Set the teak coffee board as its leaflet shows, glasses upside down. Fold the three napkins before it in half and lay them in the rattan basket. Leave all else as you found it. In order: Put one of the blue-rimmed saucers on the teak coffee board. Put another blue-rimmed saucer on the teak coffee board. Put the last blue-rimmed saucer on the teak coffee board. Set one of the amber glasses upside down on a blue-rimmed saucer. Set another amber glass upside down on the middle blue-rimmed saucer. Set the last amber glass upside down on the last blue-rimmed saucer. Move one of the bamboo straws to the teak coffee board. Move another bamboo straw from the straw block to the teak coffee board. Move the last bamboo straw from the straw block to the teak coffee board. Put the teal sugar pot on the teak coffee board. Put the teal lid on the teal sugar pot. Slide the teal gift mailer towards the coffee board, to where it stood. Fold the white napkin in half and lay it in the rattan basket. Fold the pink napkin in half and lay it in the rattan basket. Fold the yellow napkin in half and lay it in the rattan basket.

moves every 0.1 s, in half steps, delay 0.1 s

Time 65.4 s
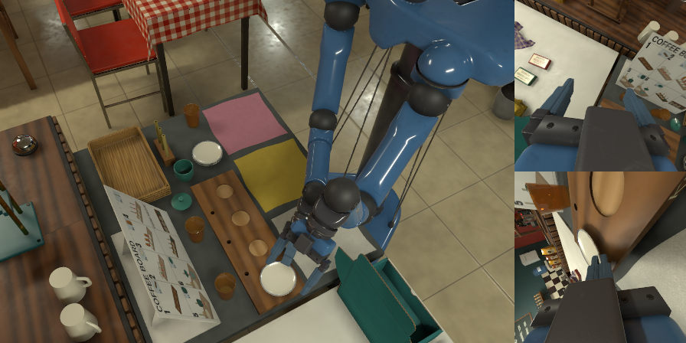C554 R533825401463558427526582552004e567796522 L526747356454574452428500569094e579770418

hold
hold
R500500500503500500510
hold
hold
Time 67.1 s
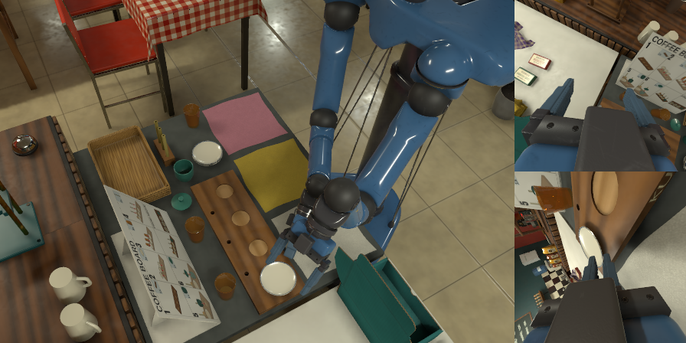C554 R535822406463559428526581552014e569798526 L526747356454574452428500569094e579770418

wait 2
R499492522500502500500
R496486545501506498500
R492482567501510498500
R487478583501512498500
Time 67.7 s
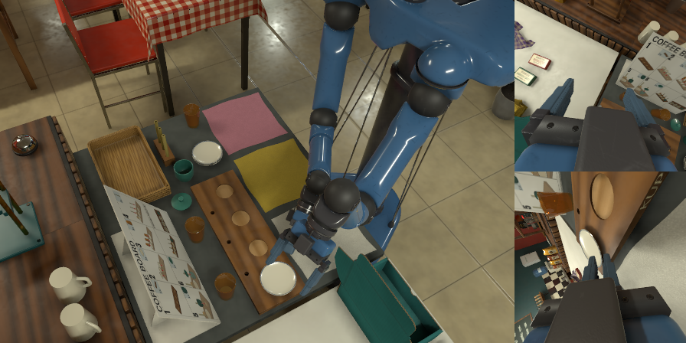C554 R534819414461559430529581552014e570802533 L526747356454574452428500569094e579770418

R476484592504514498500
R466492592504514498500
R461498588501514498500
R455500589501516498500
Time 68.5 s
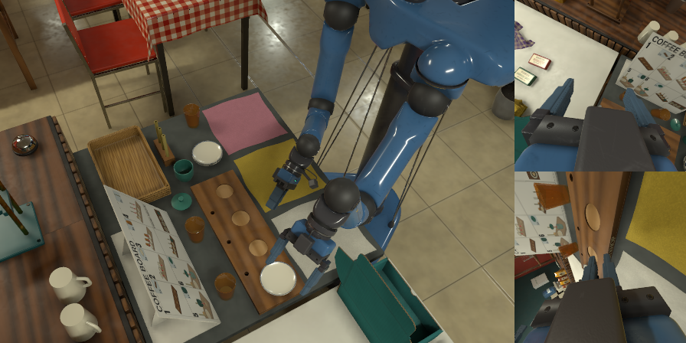C554 R519817452450562440541578547014e571811559 L526747356454574452428500569094e579770418

R454502588503514500500
R454502588503516500500
R455502589501516498500
R457500587501514498500
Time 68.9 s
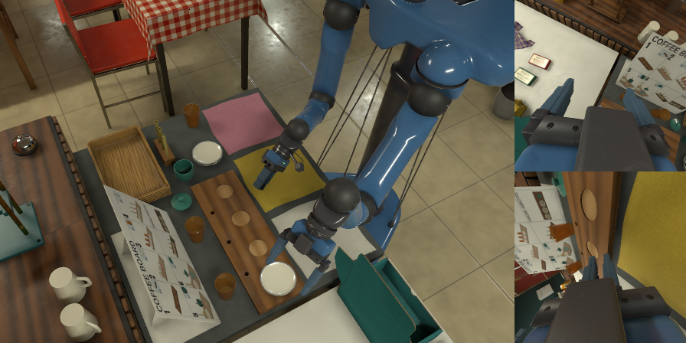C554 R509818471444564447547577543014e574812570 L526747356454574452428500569094e579770418

R455500586504514498500
R455502586504514498500
R457502587501514498500
R455502589501516498500
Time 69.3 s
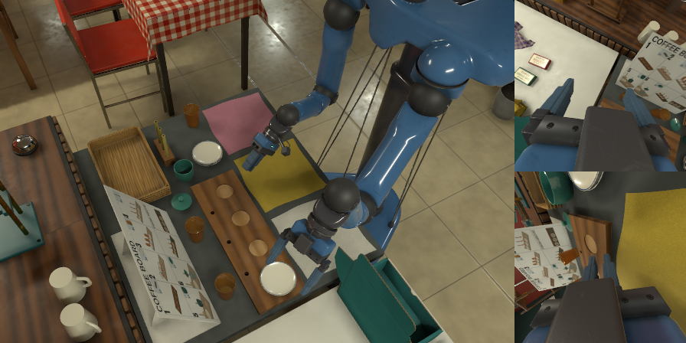C554 R498818493440566454553575539014e579812577 L526747356454574452428500569094e579770418

R455500589503516500500
R455502586503514500500
R451516575503512500500
R446528562501512498500
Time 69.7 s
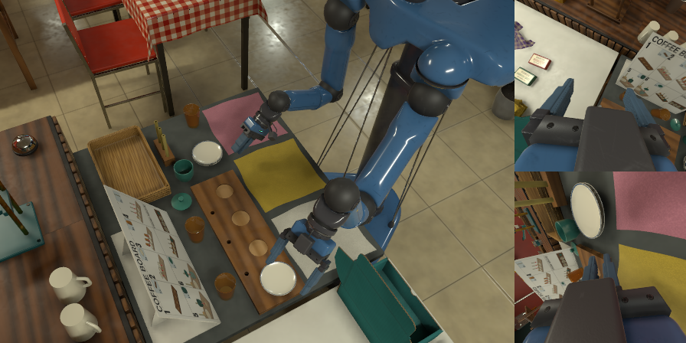C554 R487820512436567462557574534014e583811579 L526747356454574452428500569094e579770418

R452530544500510500500
R462526527
R480516513
hold
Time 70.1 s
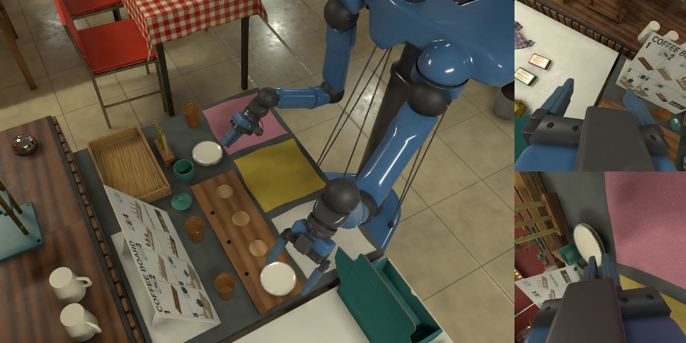C554 R479825519435567464559574532014e583812577 L525747356454574452428500569094e579770418

hold
hold
R500500500500502500500
R498502499
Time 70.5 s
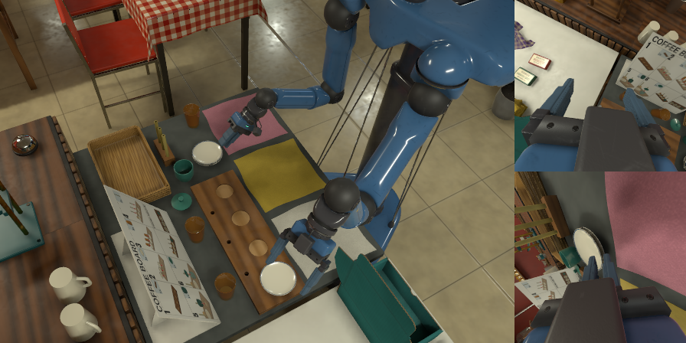C554 R479825519435567465559574531014e583812577 L526747356454574452428500569094e579770418

R497502498
R494504498
R492506497
R492508497
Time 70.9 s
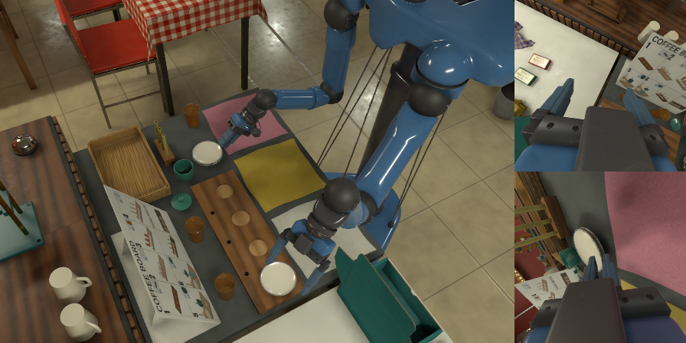C554 R478826518435567465559574531014e582812577 L526747356454574452428500569094e579770418

R492508497
R494506498
R497504498
R498504499
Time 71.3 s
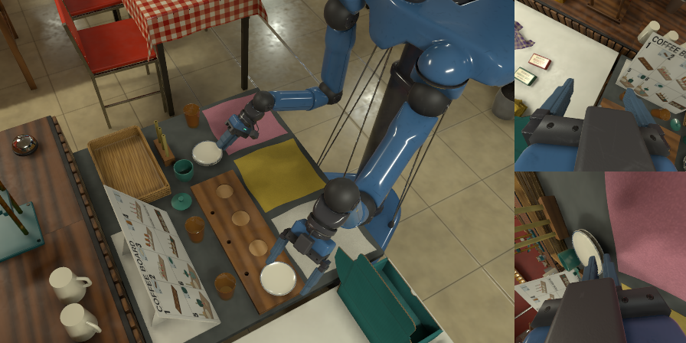C554 R476828517435567465559574531014e581812576 L526747356454574452428500569094e579770418

R498502499502500501500
hold
hold
hold
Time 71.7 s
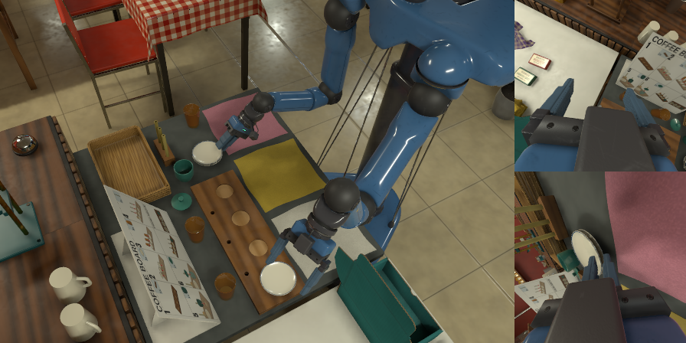C554 R476828517434567465559574532014e581812576 L526747356454574452428500569094e579770418

R500500500500500500486
hold
hold
hold
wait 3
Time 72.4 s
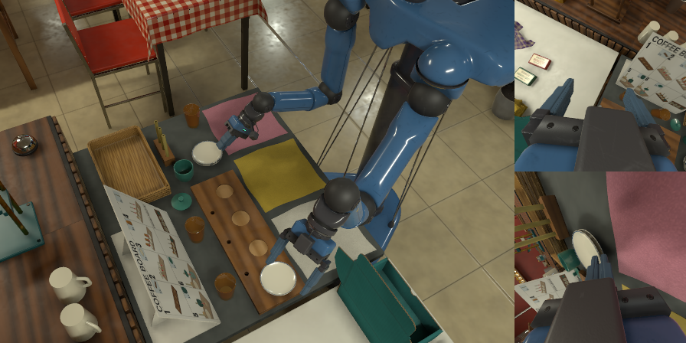C554 R476828517434566465558575531004e581812576 L526747356454574452428500569094e579770418

hold
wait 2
R502496501
R502490501
R499484502500500500500
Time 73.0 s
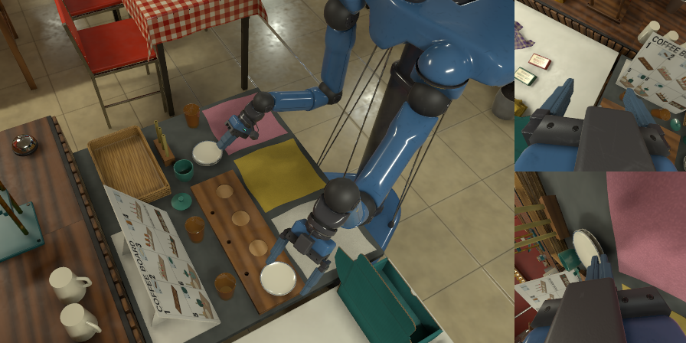C554 R476827517434566465558575531004e581812576 L526747356454574452428500569094e579770418

R499480502499500502500
R500478500
R498476499498500503500
R498474499
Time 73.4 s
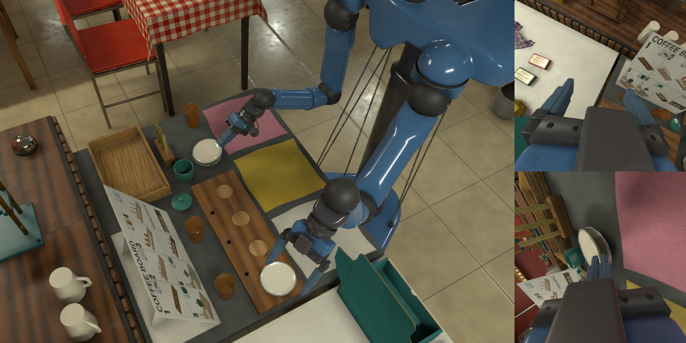C554 R476822517433565465558576531004e580812576 L525747356454574452428500569094e579770418

R500476500498500503500
R500480500
R500486500
R500492500499500502500
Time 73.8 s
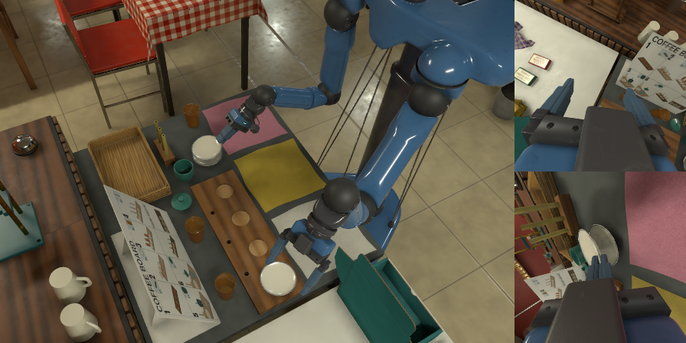C554 R476818517432564464556577530004e580812575 L526747356454574452428500569094e579770418

hold
hold
R509496484499498502500
R520494467498496503500
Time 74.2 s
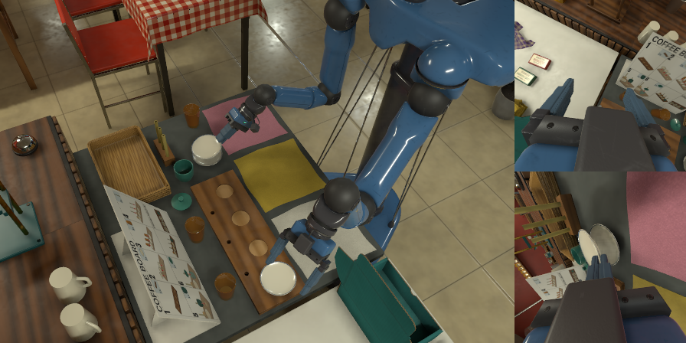C554 R477818515432563463555578530004e580812576 L525747356454574452428500569094e579770418

R529490452496492505500
R537490438498490506500
R537494431498490503500
R534496428499488502500
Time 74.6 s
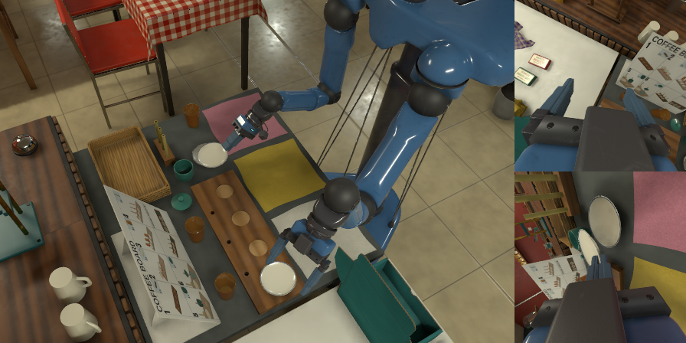C554 R485816501433560457551580532004e579812576 L526747356454574452428500569094e579770418

R534498428499488502500
R534500428497488500500
R534498428498488499500
R534496428500488500500
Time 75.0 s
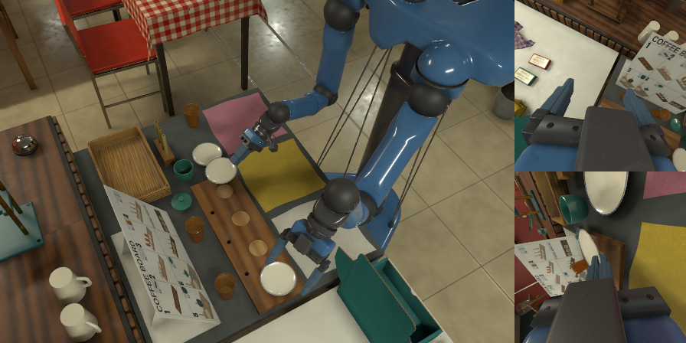C554 R492816485437560451548580536004e575812572 L526747356454574452428500569094e579770418

R534498428499488502500
R534500428499488502500
R534498428500488500500
R534498428498488499500
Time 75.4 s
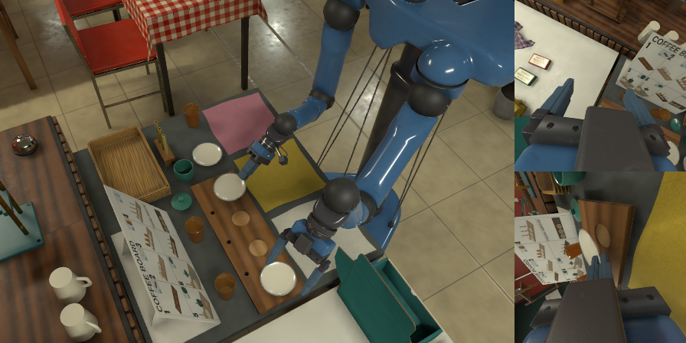C554 R500816468441560446544580540004e572812566 L526747356454574452428500569094e579770418

R533498430500488500500
R533498430499488502500
R534498428497488500500
R534498428498488499500
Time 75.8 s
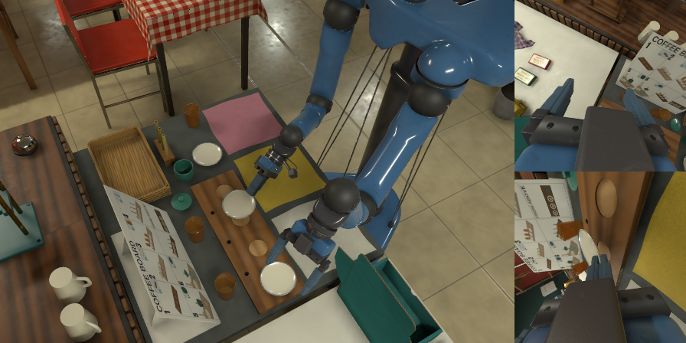C554 R507816452446559440540581543004e569810557 L526747356454574452428500569094e579770418

R534498428500488500500
R536498429499488502500
R536500429499490502500
R535502431500492500500
